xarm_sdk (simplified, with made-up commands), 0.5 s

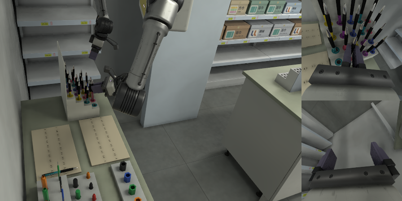R 303 -220 143, 31 -4 -95, 14 99 0, 94. L 286 109 128, 93 -16 -34, -17 -98 0, 8. Base. Camera 249 1186 871, -17 -79 -59, -98 12 12
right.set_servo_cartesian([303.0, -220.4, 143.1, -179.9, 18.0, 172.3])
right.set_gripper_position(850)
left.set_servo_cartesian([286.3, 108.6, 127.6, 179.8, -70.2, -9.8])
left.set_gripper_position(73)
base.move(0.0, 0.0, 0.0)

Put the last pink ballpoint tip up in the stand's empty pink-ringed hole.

right.set_servo_cartesian([302.9, -220.4, 143.1, -179.9, 18.0, 172.3])
left.set_servo_cartesian([286.3, 108.7, 103.8, 179.7, -70.1, -9.7])
left.set_gripper_position(0)
